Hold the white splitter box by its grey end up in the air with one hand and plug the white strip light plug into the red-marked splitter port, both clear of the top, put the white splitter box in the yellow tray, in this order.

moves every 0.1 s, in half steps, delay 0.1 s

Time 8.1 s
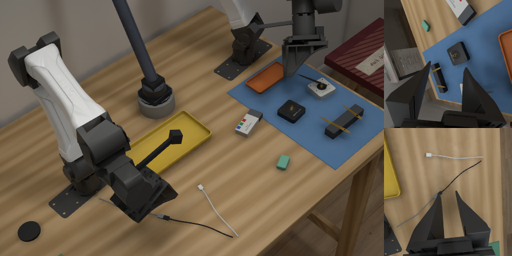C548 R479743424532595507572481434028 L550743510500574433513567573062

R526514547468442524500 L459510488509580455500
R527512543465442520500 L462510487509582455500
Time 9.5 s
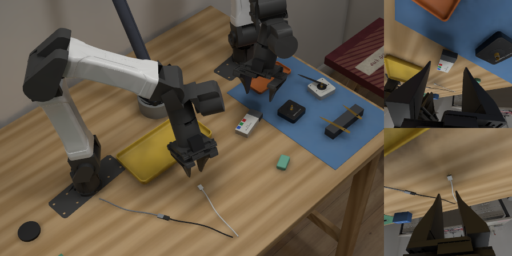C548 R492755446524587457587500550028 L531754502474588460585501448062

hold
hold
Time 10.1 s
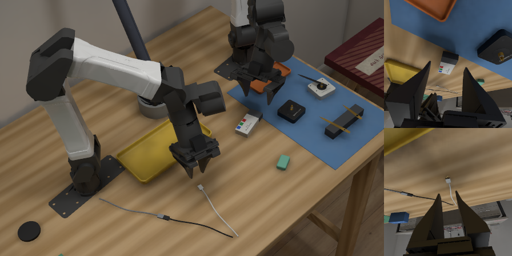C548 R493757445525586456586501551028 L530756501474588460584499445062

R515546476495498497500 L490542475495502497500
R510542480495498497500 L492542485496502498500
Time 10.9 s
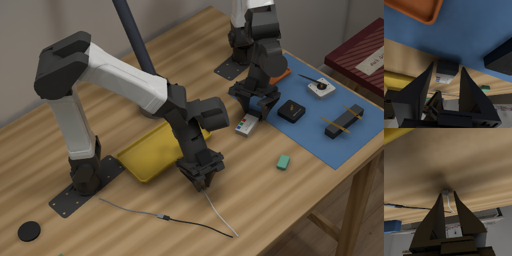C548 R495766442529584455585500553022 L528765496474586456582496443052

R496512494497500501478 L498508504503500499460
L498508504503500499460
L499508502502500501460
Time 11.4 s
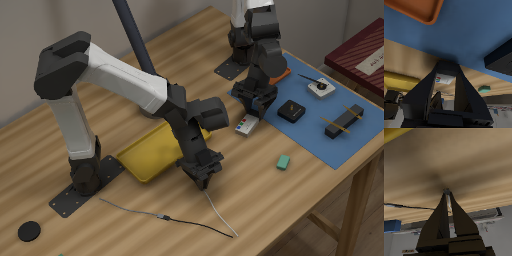C548 R495766442529584454584500554009 L528765496474586456582496443035

L500508504503498499490
hold
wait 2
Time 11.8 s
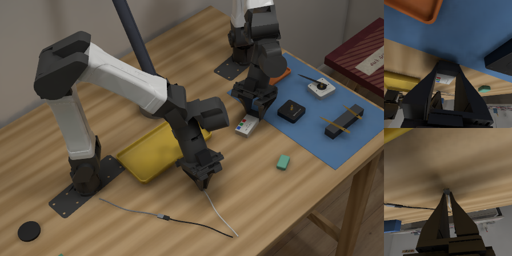C548 R495766442529584454584500554009 L527765496474586456582496443035

hold
R499484497499502497500 L498474499504494506500
R503456499498502490500 L496444495505486516500
R496434500498504479500 L490424488513472531500
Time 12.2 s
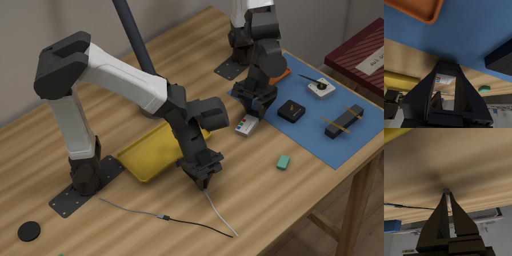C548 R495765442529584454584500554009 L527764496474586457583497444035

R494422499499508466500 L486422484519462541500
R487418503501508458500 L480424478527456548500
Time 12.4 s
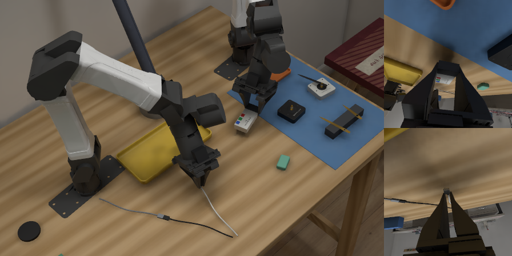C548 R494760442532583454585497553009 L526758496469586459587507451035

R478426504501508458500 L476428477531456549500
R466436505503510459500 L472428472535456550500
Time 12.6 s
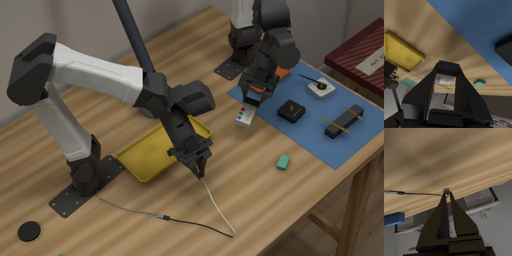C548 R495751442543577453585483550009 L525751494462584461590524465035

R461442505504510462500 L466428469537458546500
R458440508507510461500 L460424464539460547500
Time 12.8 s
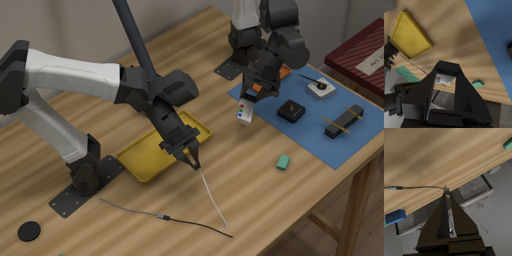C548 R493744443553571453583470547009 L522744492454581464589542481035

R456440511507508461500 L456422459540462545500
R453442509508508462500 L453422456543462544500
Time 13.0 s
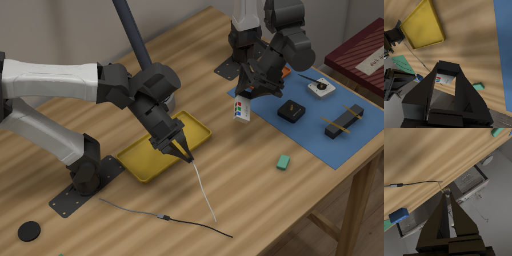C548 R489738444561564453579457544009 L519737489447578467583556499035

R451446508510508463500 L449422451546462542500
R450446506514508460500 L443422448550464543500
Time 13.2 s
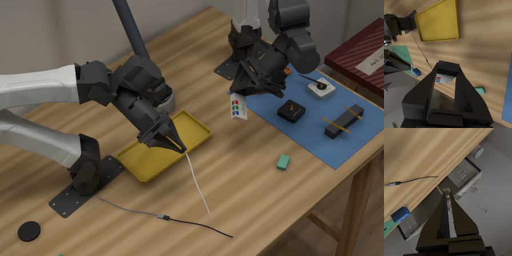C548 R485731445568556453573445540009 L515730484440574470573566518035

R454448506514508460500 L443426448549466541500
R462456503514508460500 L444434451552468540500
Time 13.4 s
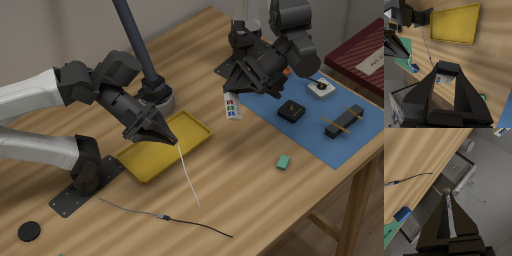C548 R481724446575548454565432535009 L510723479434570473560571537035

R473462500516506461500 L444440456554470539500
R484462496517506457500 L448448462555470537500
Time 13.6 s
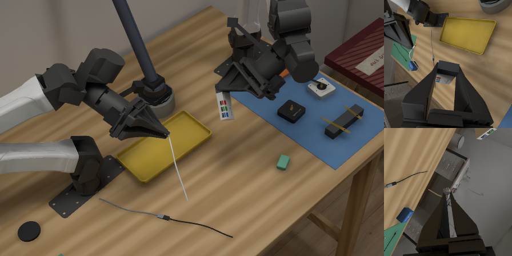C548 R477720447579540454556422529009 L505716474428565476546570555035

R494468495520506456500 L449454467555472537500
R504480497519504463500 L450460470556472535500
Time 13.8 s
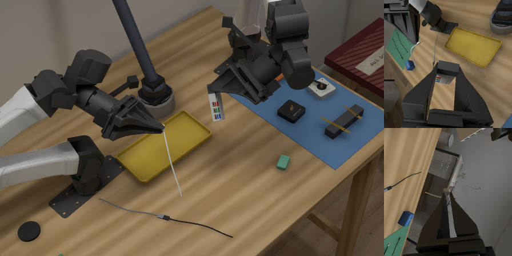C548 R476715446583531454544413523009 L500711471423560480531564571035

R509486496516502468500 L454468472556476535500
R513492496514500473500 L455480477561476534500
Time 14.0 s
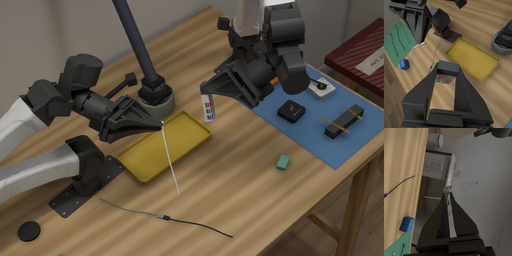C548 R475713446586523454533407516009 L495708468418554482517552584035

R515496492515502476500 L459488484561478534500
R519498494513500480500 L463490493554482530500
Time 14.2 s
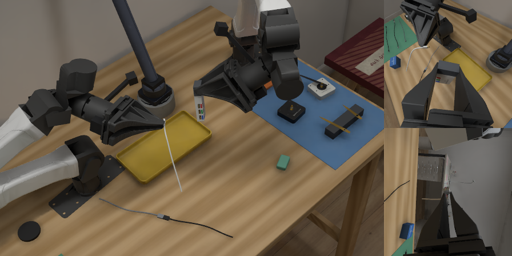C548 R477712445588516455524404512009 L491705466414548485504536593035

R520500497510498485500 L467488499544488525500
R515504497 L472486502528492516500
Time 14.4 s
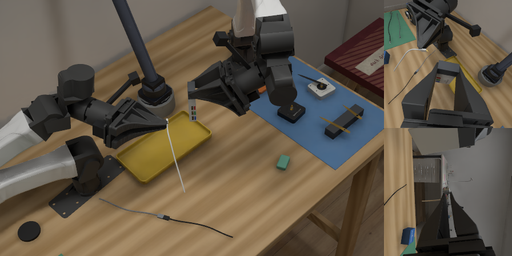C548 R478711444588512455517402507009 L488705464410542488495517598035

R514506498 L478486504517496511500
hold
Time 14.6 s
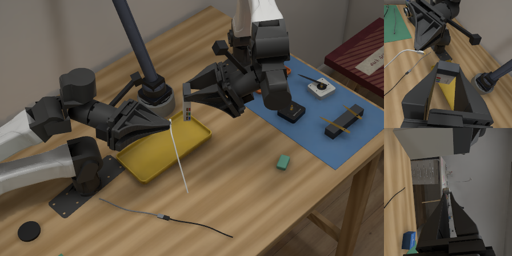C548 R480711444589510455514401506009 L486705464408539490491504599035

hold
hold
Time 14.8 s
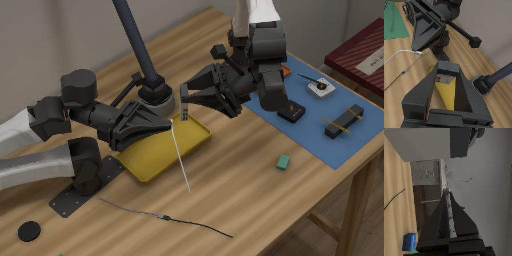C548 R480711443589509455513401506009 L485705463408538491490500599035

hold
R515512510505500498500
R528518516510502498500
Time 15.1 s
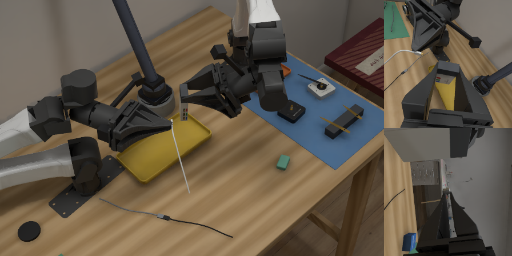C548 R480711443589509455513401506009 L485705463408538490490500599035

R533524524513502497500
R533522528512502495500
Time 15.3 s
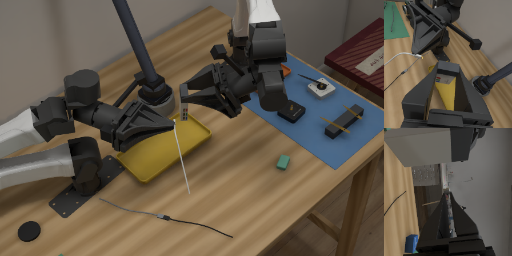C548 R482712445589510455513401503009 L485705463408538490490500599035

R524518528509502496500
R517514524508502497500
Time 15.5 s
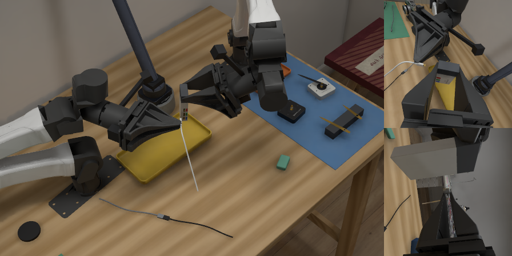C548 R486714447589511456511401499009 L485705463408538491490500599035

R511508519
R506506514502502496500
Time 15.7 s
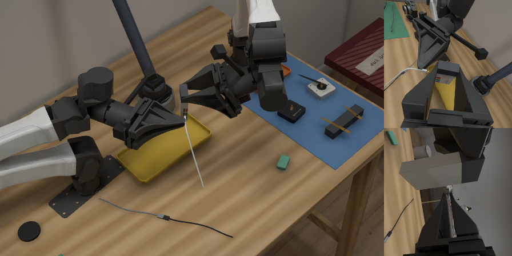C548 R487715450589511456511401496009 L485705463408538491490500599035

hold
hold
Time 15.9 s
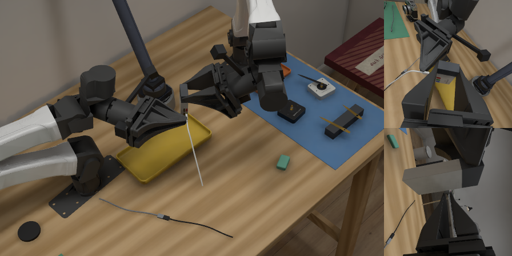C548 R488715451589511456510401495009 L485705464408538491490500599035

R502504501
hold
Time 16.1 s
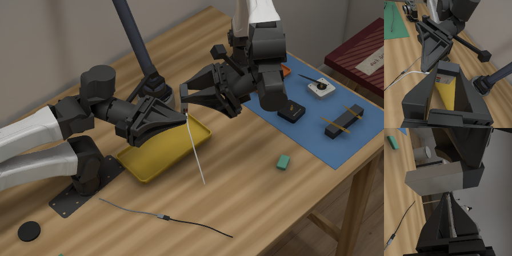C548 R488715452589510456509401495009 L485705464408538491490500599035

hold
hold
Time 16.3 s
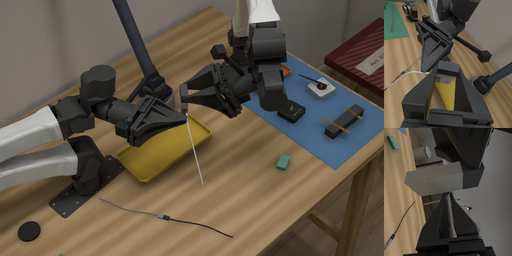C548 R488715452589510456509401495009 L485705464408538491490500599035

hold
R497498496498502499500 L497490501495500502500
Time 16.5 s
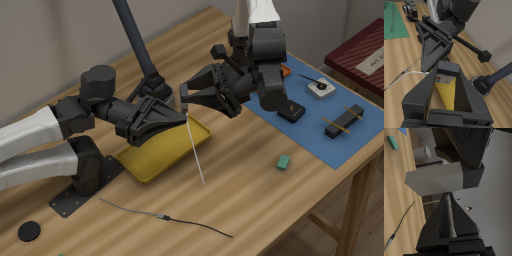C548 R488715452589510456509401495009 L485705464408538491490500599035

R493490492496502498500 L500494496491500500500
R492488489494502499500 L499494493488500501500
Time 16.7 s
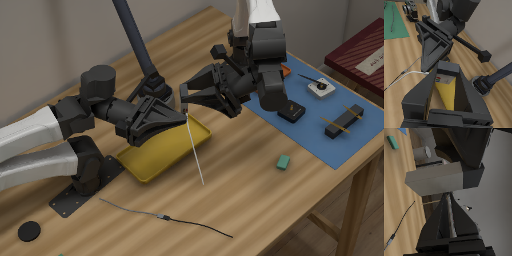C548 R488715452589510455509401496009 L485705463408538490490501599035

R494490490494502499500 L498494495488502501500
R496494494496502500500 L497494496
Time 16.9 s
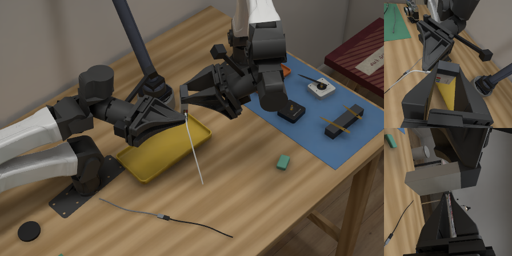C548 R487714451589509455509400497009 L485705462408538489490504599035

R496494494
hold
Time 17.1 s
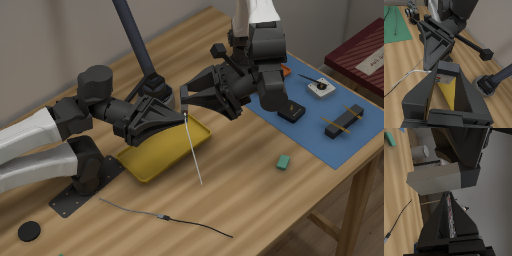C548 R487714451589509455509400499009 L485705462408538489490506599035

hold
R499498497 L499492497499500502500
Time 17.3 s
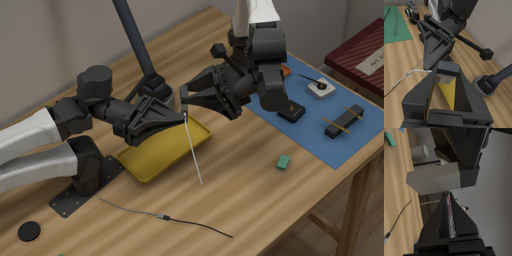C548 R487714451589508455509400499009 L485705462408538489490506599035

R501498498497500501500 L498492499503498504500
R501500498
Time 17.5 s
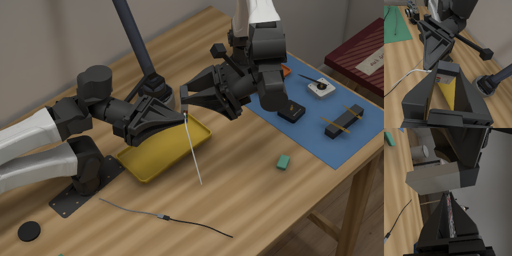C548 R487714451589508455509400499009 L485705462408538489490505599035

L500492500503500504500
hold
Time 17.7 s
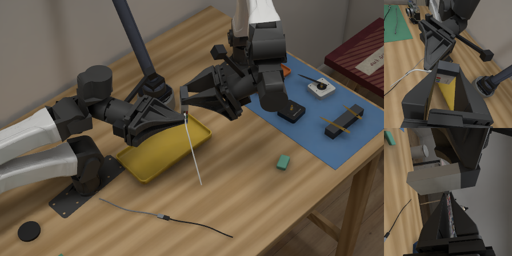C548 R487714451589508455509400500009 L485705462408538488489504599035

L496490503
hold
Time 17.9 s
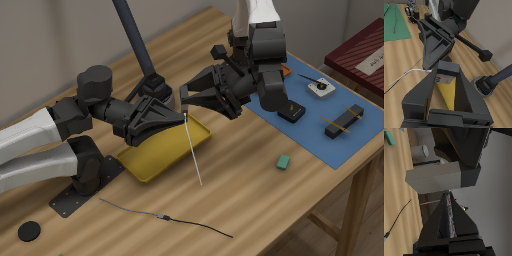C548 R487714451589508455509400500009 L485705462408538489489502599035

L499490497498500504500
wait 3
L498488499495500504500
hold
L498488499495500504500
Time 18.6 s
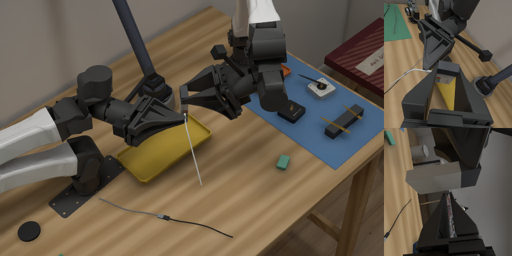C548 R487714451589508455509400500009 L485705462408537489489503599035

hold
hold
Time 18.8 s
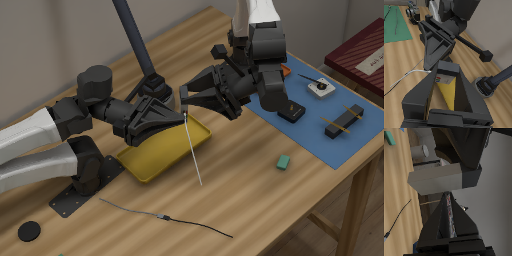C548 R487714451589508455509400500009 L485705462408537488489504599035

R501502503499498502500 L500488500494500504500
R502504505499496502500 L501488498
R502504510499494502500 L500488496492500503500
R502504514499492502500 L503488495492500503500
R504504527502484501500 L506488488486498502500
R506504541504476502500 L509488478482496500500
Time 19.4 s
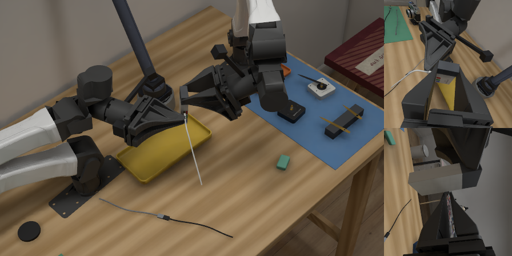C548 R487714451589508456509400500009 L485705461408537487488504599035

R507502557506466501500 L514488469477494497500
R507500573506458501500 L519488463471494494500
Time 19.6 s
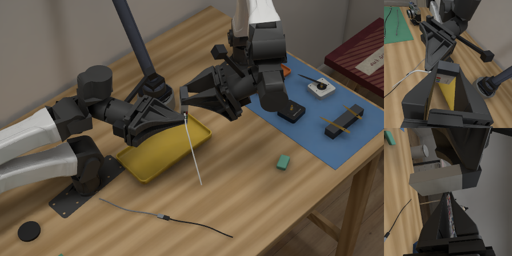C548 R487714451590508456509400500009 L485705461408537487488505599035

R506500577508456502500 L520488461
L520486461471494496500
hold
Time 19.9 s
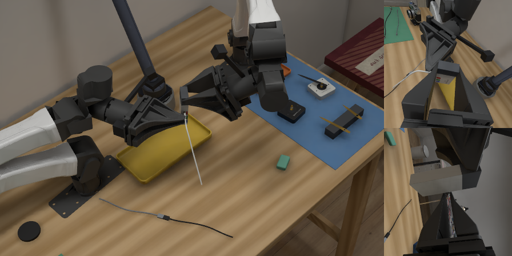C548 R487714452590508457509400500009 L485705461408537487488506599035

hold
R506500575505460503500
R507500578505462503500
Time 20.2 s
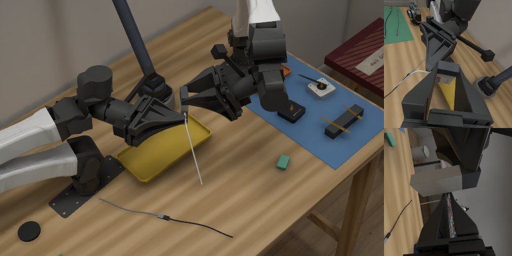C548 R487714452590508457509400499009 L486705461408537487488506599035

R507500591508454502500 L525486452467492494500
R506500606510442503500 L529484443461490493500
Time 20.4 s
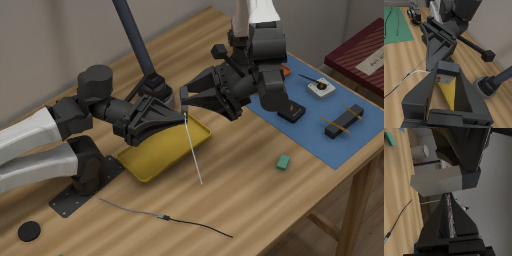C548 R487714452589508456509400499009 L486705461408537487488506599035

R505500622510432503500 L534482434454488492500
R503500634512424504500 L537482427449486490500
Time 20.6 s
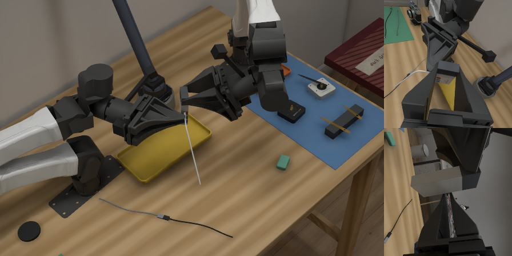C548 R487714453590508456508400499009 L486705460408538486488506599035

R501500651513416505500 L544480419443486489500
R499500664514408503500 L546478414438484489500
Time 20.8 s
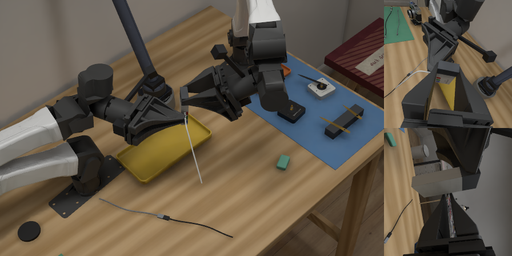C548 R487714453590508457508400499009 L486705460408538486487506599035

R498500665513406505500 L547476412437484488500
hold
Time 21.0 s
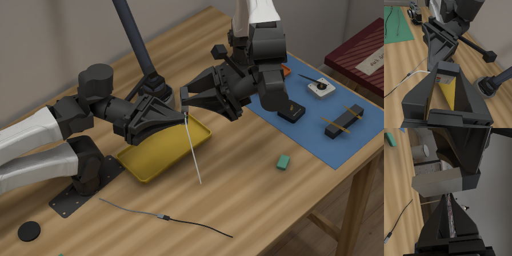C548 R487714453590508457508400499009 L486705460409538486487506599035

hold
R501498642512420504500 L538478425445488490500
R504498619510434503500 L532482438454490492500
R505498595507448504500 L525484452462492494500
R507496571505462503500 L518486464471496496500
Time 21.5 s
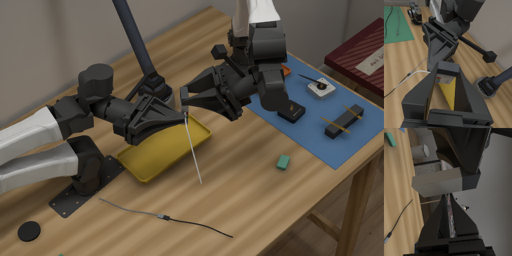C548 R487714453590508457508400499009 L486705460408538486487506599035

R506496546504474502500 L512488477480498499500
R504496522502488501500 L505492489488500501500
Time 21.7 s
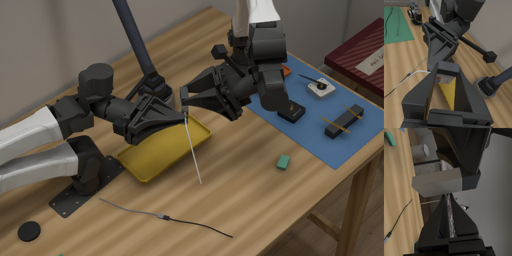C548 R487714453589508456509400499009 L486705461408538486488506599035

R501494498500502500500 L499494502498500504500
R498494479498512499500 L495496511504502505500
R497492476496514498500 L493496514506504505500
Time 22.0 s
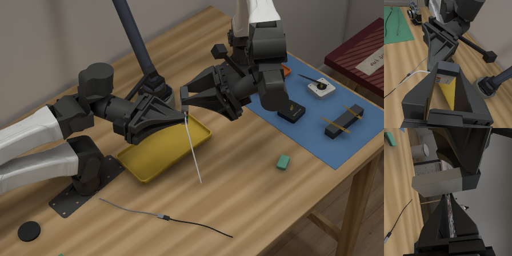C548 R487714452588509454510400499009 L485704461408537487488505599035

hold
R497492480
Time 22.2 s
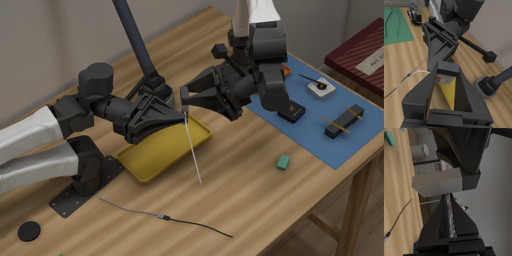C548 R487714451588509453510400500009 L485704461408537488489505599035

hold
L497498510
R498494490501506498500 L498496504503500504500
R501498498500502500518 L498496499499500502500
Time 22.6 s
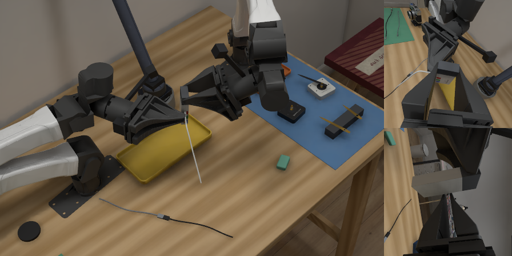C548 R487714451588509454510401500009 L485704461408537487489506599035

R501498498500500500500 L498496499497502501500
hold
